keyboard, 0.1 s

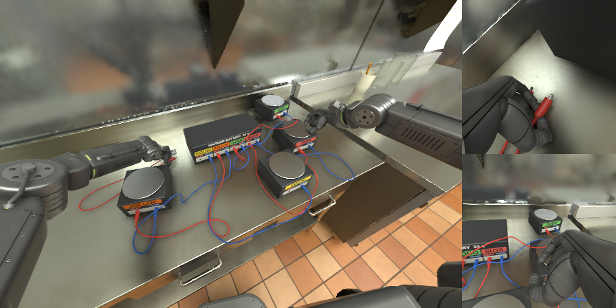R 262 354 480, -53 84 11, 17 -2 99, 9, tips 14 24 91, 15 55 92, 5 37 63, -8 34 55, -18 33 49. L -280 567 517, 10 99 2, 20 0 -98, 5, tips 15 -27 90, 15 -52 91, 6 -36 62, -8 -34 55, -18 -33 50. Base. Head -10 45. Camera 564, 0 71 71, 100 0 0

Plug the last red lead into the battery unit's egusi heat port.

L> x5 thumb 1 -3 -1 index 1 3 -1 middle 0 0 -2 ring 0 0 -1
